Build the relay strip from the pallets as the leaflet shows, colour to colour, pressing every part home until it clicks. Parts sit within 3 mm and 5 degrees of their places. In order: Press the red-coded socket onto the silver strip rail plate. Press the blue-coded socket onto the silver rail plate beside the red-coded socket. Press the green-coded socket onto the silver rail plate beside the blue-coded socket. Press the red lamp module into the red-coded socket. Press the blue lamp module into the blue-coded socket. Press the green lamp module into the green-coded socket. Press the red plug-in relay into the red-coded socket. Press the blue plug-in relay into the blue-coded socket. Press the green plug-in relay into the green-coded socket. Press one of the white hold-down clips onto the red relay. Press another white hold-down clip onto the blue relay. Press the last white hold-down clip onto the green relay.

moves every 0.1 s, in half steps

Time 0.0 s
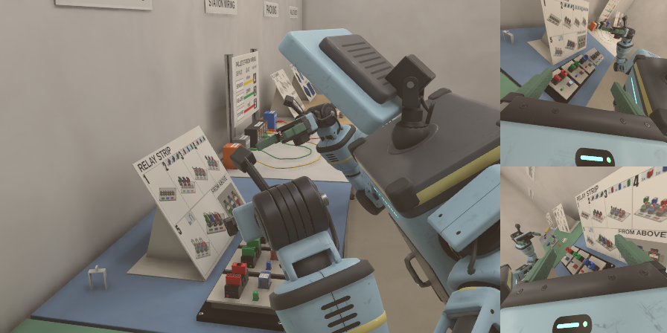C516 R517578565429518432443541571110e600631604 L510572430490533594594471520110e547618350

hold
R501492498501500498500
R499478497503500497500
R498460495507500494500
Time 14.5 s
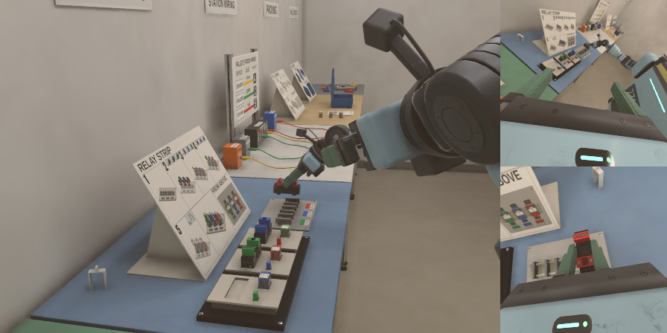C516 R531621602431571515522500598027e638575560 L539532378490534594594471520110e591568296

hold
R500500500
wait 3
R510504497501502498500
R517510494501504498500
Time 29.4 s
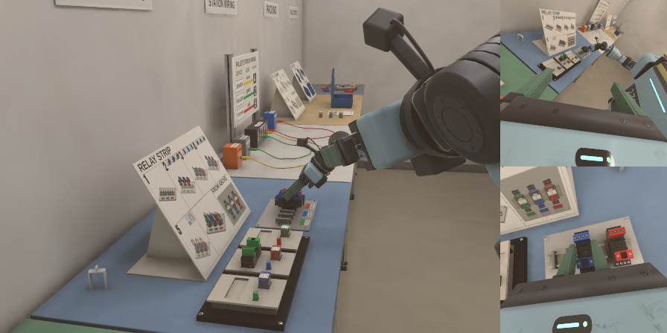C516 R530625585433572516523500597027e642576560 L539532378490534594594471520110e591568296

hold
hold
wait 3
R499500502503500499500
R497502503503500497500
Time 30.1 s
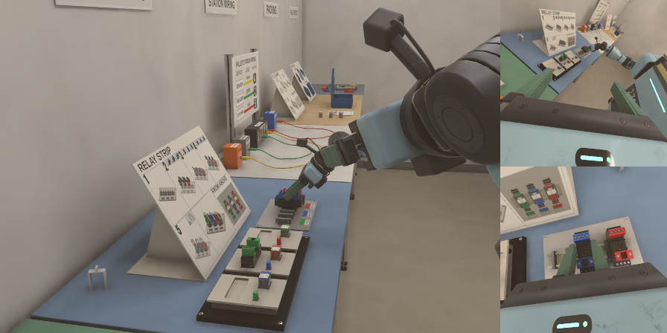C516 R530625585433572517523499597027e642576560 L539532378490534594594471520110e591568296

R497502503501500496500
hold
R500504500
R501508498
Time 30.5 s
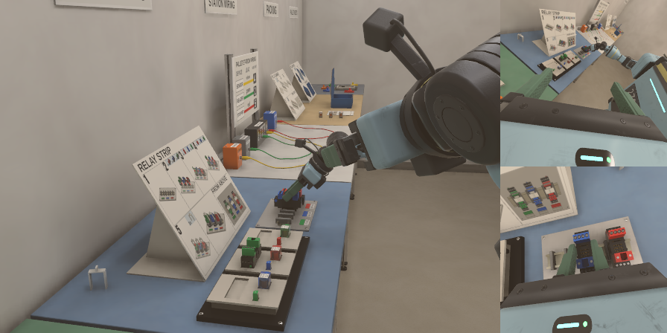C516 R530626586434573517523498597027e641576560 L539532378490534594594471520110e591568296

R500510500
R500510500
hold
hold
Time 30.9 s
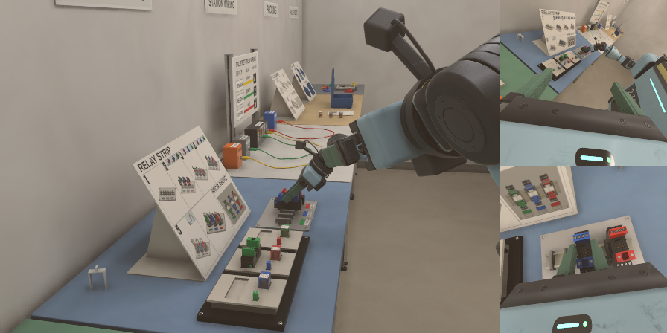C516 R530627586434573517523498597027e641576560 L539532378490533594594471520110e591568296

R502510501
R502516501
R504518501499500497500
R504520500498500495500
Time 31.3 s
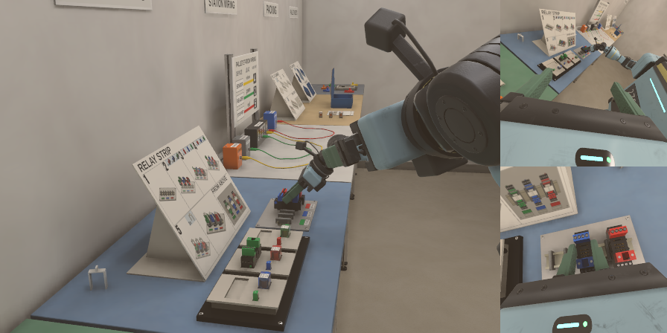C516 R530628586433572517523499597027e641577560 L540532378490533594594471520110e591568296

hold
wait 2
R504520500
R504526500498502495500
R507534498498502493500
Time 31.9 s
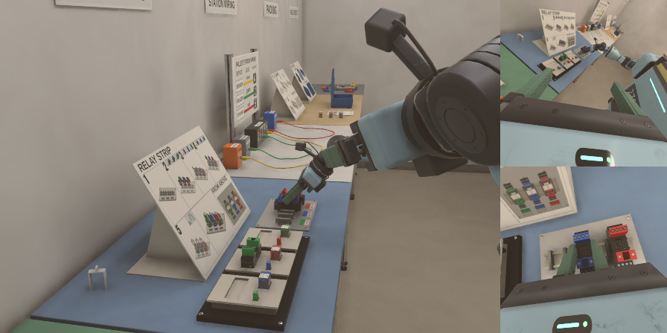C516 R530628586434573517523499597027e640577559 L540532378490533594594471520110e591568296

R507542498
R507546498497500492500
R506546500
hold
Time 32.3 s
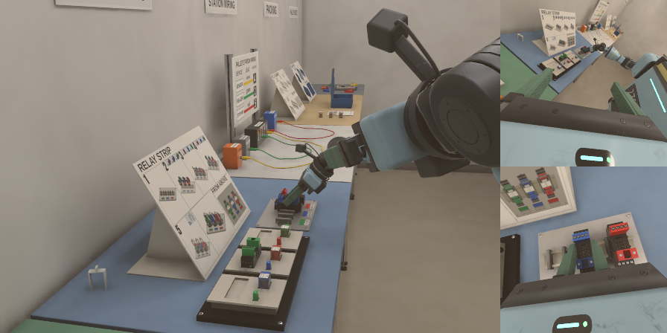C516 R530630585434573517524498597027e640578559 L540532378490533594594471520110e591568296

hold
R503538499
R500536500498500495500
R499534502499500497500
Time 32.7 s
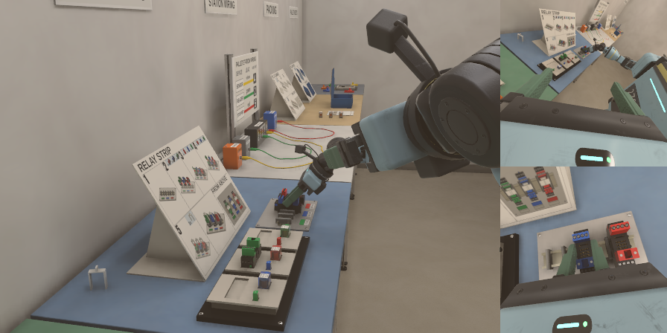C516 R530630585435574517523498597027e640578559 L540532378490533594594471520110e591568296

hold
R499524502
R499512502498500499500
R499502502500500500500
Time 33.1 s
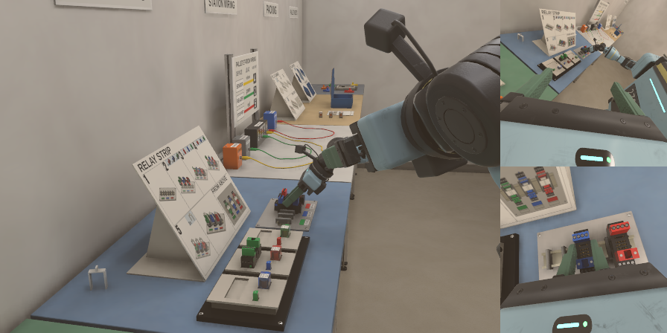C516 R530630585435574517523499597027e640577559 L539532378490533594594471520110e591568296

R497492501
R497490501501500503500
hold
hold
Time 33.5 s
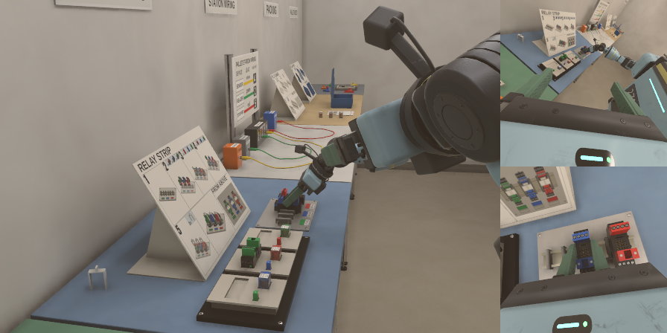C516 R530630585435574517523499597027e640577559 L539531378490534594594471520110e591568296

hold
hold
R497498501499500497500
R497506503498500493500
R499508504
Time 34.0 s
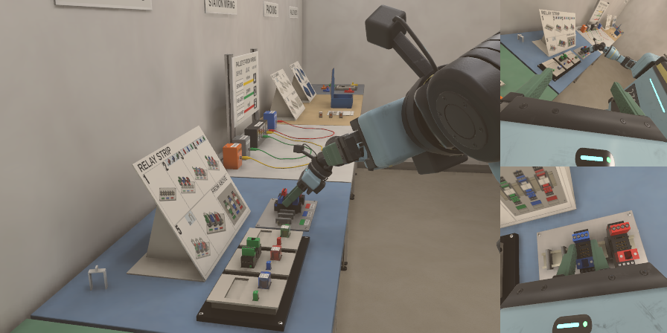C516 R530630585436575516523499597027e639576560 L540531378490533594594471520110e591568296

R499508504500500500515
R499508504500500500500
hold
hold
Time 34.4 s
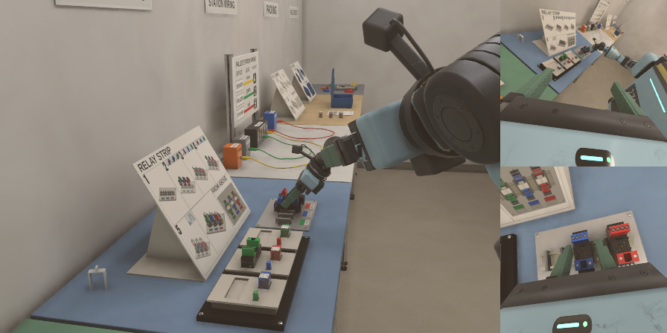C516 R530631586437576516523499597042e638577560 L539532378490534594594471520110e591568296

hold
hold
hold
R503486499
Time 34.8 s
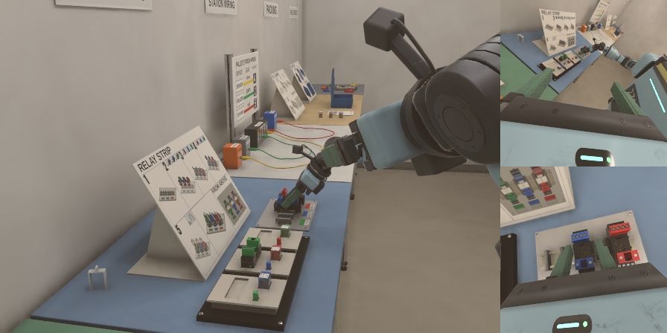C516 R530631586437576516523499597042e638577560 L539532378490534594594471520110e591568296

R501468498
R499452497
R498444493500496500500
R495440481500490500500
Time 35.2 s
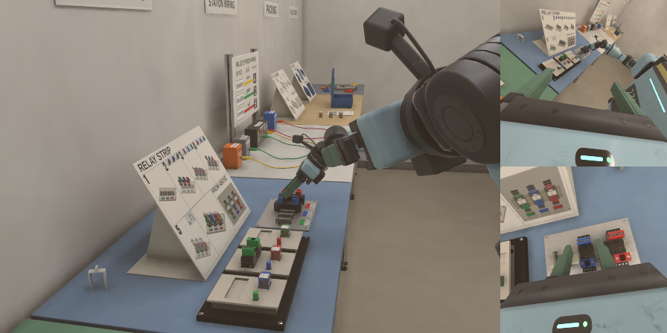C516 R530621585437576515522499597042e640572562 L539532378490533594594471520110e591568296

R489442463500482500503
R483458446500474500500
R480478436498470499500
R478492431497466501500
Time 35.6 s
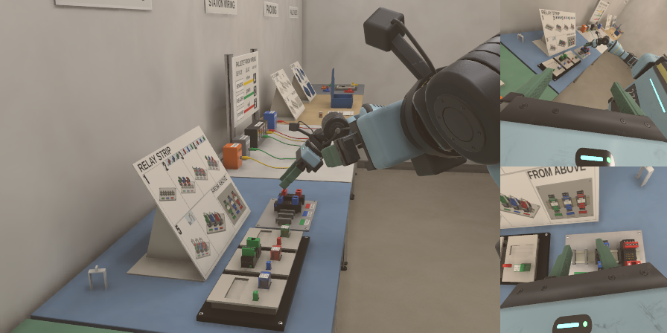C516 R527613576435576506508499600045e638567563 L539532378490533594594471520110e591568296

R477498428499464502500
R478500429499464502500
R478500429499464502500
R481500428499466502500
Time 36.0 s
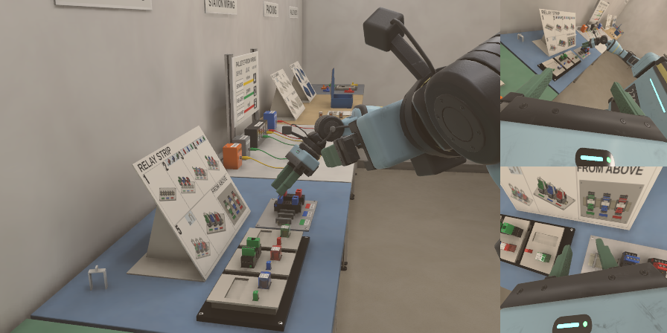C516 R521612558436575485477500597045e633566564 L539532378490534594594471520110e591568296

R481500428497466501500
R478500429497464501500
R478500429499464502500
R481500428500464500500
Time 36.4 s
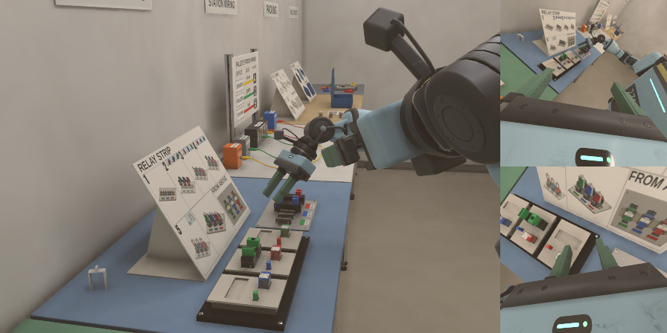C516 R516612542441574467452500587045e625572561 L539532378490534594594471520110e591568296

R482500431500466500500
R480500430497466501500
R480502430497464501500
R482500431499464502500
